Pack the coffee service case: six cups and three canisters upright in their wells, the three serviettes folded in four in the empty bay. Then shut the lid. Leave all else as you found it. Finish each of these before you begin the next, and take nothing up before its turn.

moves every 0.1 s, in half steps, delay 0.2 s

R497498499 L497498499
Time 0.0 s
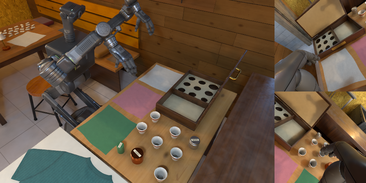C542 R481640450500600500586500449096t515488623i521606624m504606625r487607622l472604602e399625422 L506636554500600500414500551096t515512623i521394624m504394625r487393622l472396602e473632631

hold
Ri501500500r500489501l500498501
Ri502500500m501500500r500458494l502476507
Ri502500500m502500500r502437467l506446496
Rm502500500r503451448l507440468
Rl505463455
Rl501490466
Rl500500486
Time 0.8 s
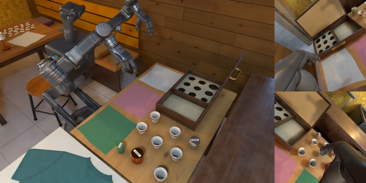C542 R481640450500600500586500449096t515488623i523605624m506606625r490540580l478541585e399625422 L506637554500600500414500551096t515512623i521394624m504394625r487393622l472396602e473632631

Rr500500498l500502495
Rr500501496l500501497 B503500504
B509501514
Rr500500498 B518503528
Rr500500499 B528504542
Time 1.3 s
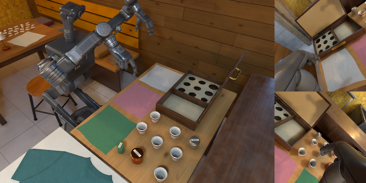C542 R481640450500600500586500449096t515488623i523606624m506606625r490540569l478539561e400625422 L506636555500600500414500551096t515512623i521394624m504394625r487393622l472396602e473632631

B537506554
B543507564
B548509571
B551509577
B551509578
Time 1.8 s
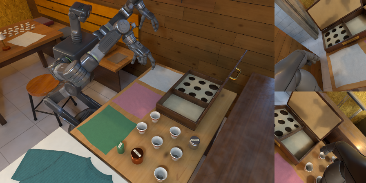C542 R507640462500600500593500463096t515488623i523606624m506606625r490540566l478539560e432626422 L516636569500600500407500537096t515512623i521394624m504394625r487393622l472396602e472632640

B551509579
B549509575
B546508568
B540507559
B532505549
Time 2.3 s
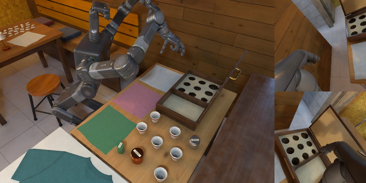C542 R550640494499600500599501490096t515488623i523606624m506606625r490540566l478539560e487625435 L529637600499600500400500510096t515512623i521394624m504394625r487393622l472396602e465632655

B523504536
B514502521
L495496498
hold
hold
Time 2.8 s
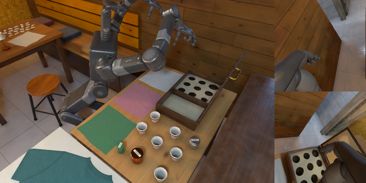C542 R569640517499600500600501506096t515488623i523606624m506606625r490540566l478539560e517625449 L531637618500600500400500494096t515512623i521394624m504394625r487393622l472396602e460632663

hold
hold
hold
hold
hold
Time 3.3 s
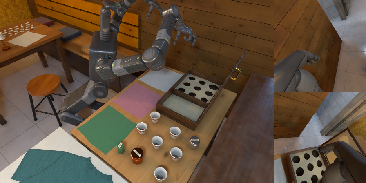C542 R568640517500600500600500506096t515488623i523606624m506606625r490540566l478539560e517625449 L531636618500600500400500494096t515512623i521394624m504394625r487393622l472396602e460632663

R489500487t500501500i500497501m500499500
R485506478500502500500t500506501i500492501m500493500
R480510468500504500500t500511501m500489500 L499498498
R475512457500504500500t500507501i501495500m500495500
R466516443500506500500t500505500i501497500m500495500
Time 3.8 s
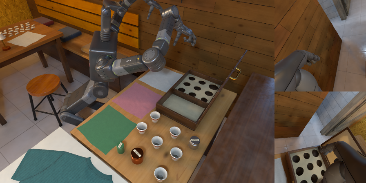C542 R567641515500600500600500505094t515492624i523599626m506602625r490540566l478539560e516626445 L531636618500600500400500494096t515512623i521394624m504394625r487393622l472396602e461632663

R460520435500506500500t500507501i500495500m500496500r500500499l501500499
R453524427500508500500t500501500i500499500m500498500r500500499
R447526419500508500500r499500500
R445528415500510500500i500501500r500500501
R445528414501510502500
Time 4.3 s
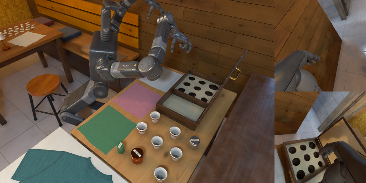C542 R558646500500600500600500499079t515501625i524594625m506595625r490540566l479539559e508632429 L531637618500600500400500494096t515512623i521394624m504394625r487393622l472396602e461632663

R447528414501508502500
R446528413500508500500
R445528415500510500500
R444528416498510501500
R445528415498510501500
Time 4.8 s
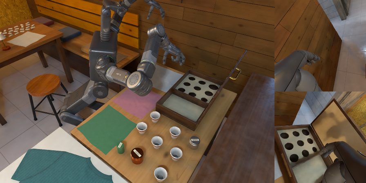C542 R545654478501600500600499492081t515499624i524595625m506595625r490540566l479539559e493641411 L531636618500600500400500494096t515512623i521394624m504394625r487393622l472396602e461632663

R445528415501508502500
R446528417501508502500
R449530418500510500500
R451534422498512501500
R454538424500512500500
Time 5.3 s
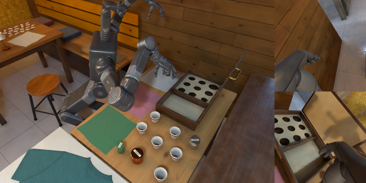C542 R532661459500600501599500484081t515499624i524595625m506595625r490540566l479539559e475649400 L531636618500600500400500494096t515512623i521394624m504394625r487393622l472396602e461632663

R461544434500508500500
R469550442
R478554455e419530497
R484554463e430528503
R491550473
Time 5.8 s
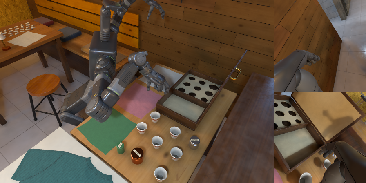C542 R521673439500600500597500477081t515499624i524595625m506595625r490540566l479539559e445660395 L531636618500600500400500494096t515512623i521394624m504394625r487393622l472396602e461632663

R494546478
R497538486
R499534489
R501526493
R500518496
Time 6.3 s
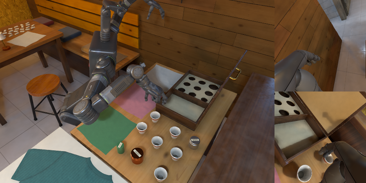C542 R519685433500600500597500477081t515499624i524595625m506595625r490540566l479539559e434663396 L531636618500600500400500494096t515512623i521394624m504394625r487393622l472396602e461632663

R499508498
hold
hold
hold
hold
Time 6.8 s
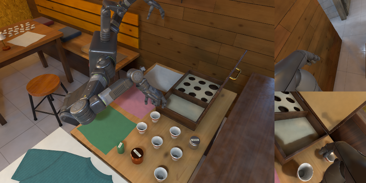C542 R519688433500600500597500477081t515499624i524595625m506595625r490540566l479539559e432663397 L531636618500600500400500494096t515512623i521394624m504394625r487393622l472396602e461632663

hold
R503498501
hold
hold
R500498500
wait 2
R502508499
R502522499
R504536498
R504546498
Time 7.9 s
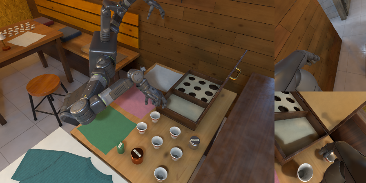C542 R520690432500600500597500477081t515499624i524595625m506595625r490540566l479539559e431663397 L531636618500600500400500494096t515512623i521394624m504394625r487393622l472396602e461632663

R504554498e488502503
R504558498498502501500e494506501
R502554499e494502501
R502548499
R500542500
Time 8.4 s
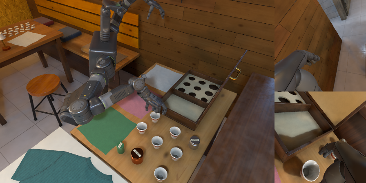C542 R520702432500600500597500476081t515499624i524595625m506595625r490540566l479539559e429663397 L531636618500600500400500494096t515512623i521394624m504394625r487393622l472396602e460632663

R503534501
R501526502
R500518500
R500508500
R500502500
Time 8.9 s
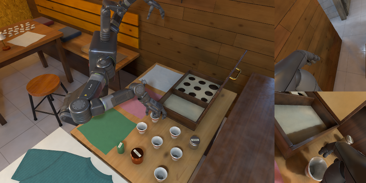C542 R521712432500600499597500476081t515499624i524595625m506595625r490540566l479539559e429662397 L531636618500600500400500494096t515512623i521394624m504394625r487393622l472396602e461632663

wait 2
Rt500505500i500495500m500495500
hold
Rt500505500i500495500m500495500
Rt500505500i500495500m500495500
Ri500495500m500495500
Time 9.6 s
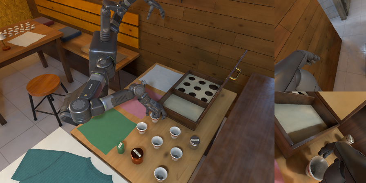C542 R521712432500600499597500476072t515503624i524590625m506591625r490540566l479539559e429662397 L531636618500600500400500494096t515512623i521394624m504394625r487393622l472396602e461632663

Rt500504500i500495500m500495500
Rt500504500i500495500m500495500
Rt500504500i500495500m500495500
Rt500504500i500495500m500495500
Rt500504500i500495500m500495500
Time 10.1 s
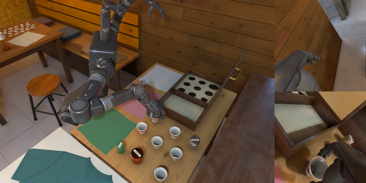C542 R521712432500600499597500476058t515509624i524582625m506583625r490540566l479539559e429662397 L531636618500600500400500494096t515512623i521394624m504394625r487393622l472396602e461632663

Rt500504500i500495500m500495500
Rt500499500i500499500m500495500
Rt500499500m500495500
Ri500501500m500495500
Rt500506500i500497500m500499500r500500499
